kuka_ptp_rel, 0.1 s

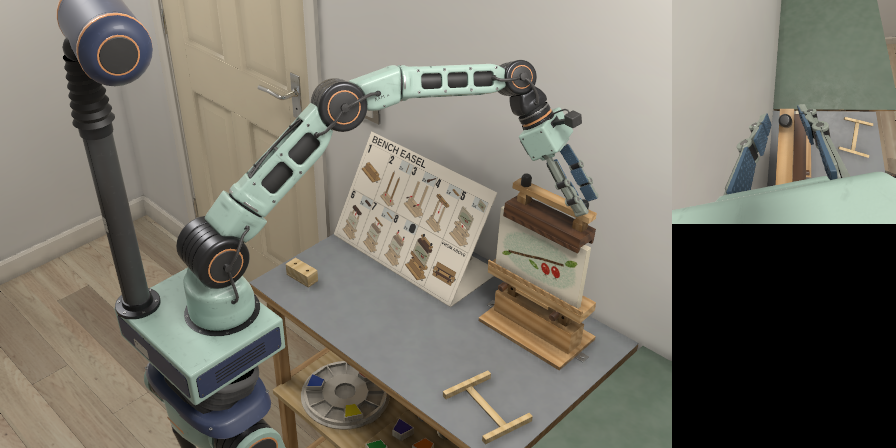R joints 9 47 -27 52 -9 60 -125, 664 -382 406, 15 -57 -81, -97 -26 0, 50. Torso joints 438. Base. Camera -599 -1084 1350, 53 61 -58, 74 -68 -4

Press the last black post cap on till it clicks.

PTP_REL {A1 0.02, A2 0.04, A3 0.01, A4 -0.06, A5 0.01, A6 0.03, A7 -0.01}
GRIP(52.2)
